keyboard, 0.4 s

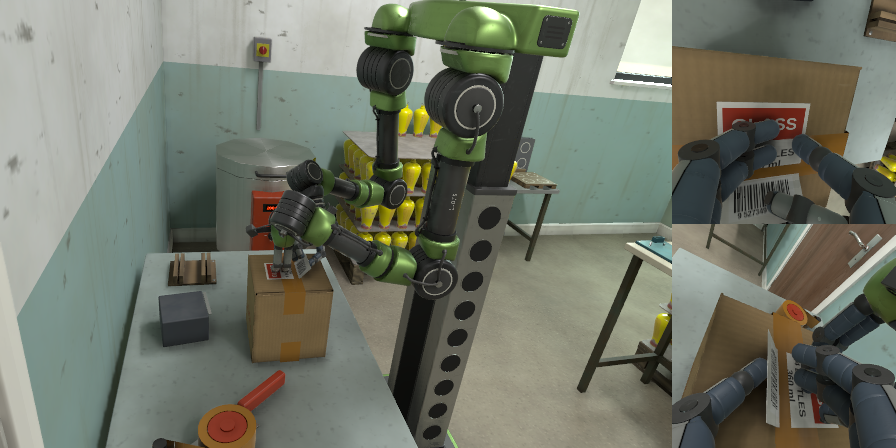R -19 551 1000, -15 45 -88, -76 -62 -19, 18, tips 0 -20 146, 12 15 146, -12 15 146. L -80 565 992, -8 95 30, -24 -31 92, 11, tips 0 15 146, 12 -13 146, -12 -13 146. Base. Camera 785, 5 41 91, 99 -11 0

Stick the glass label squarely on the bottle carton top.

R> d52 r15 w13 x3 thumb 0 3 0 L> d13 r18 w3 z14 index 0 -1 0 middle 0 -1 0
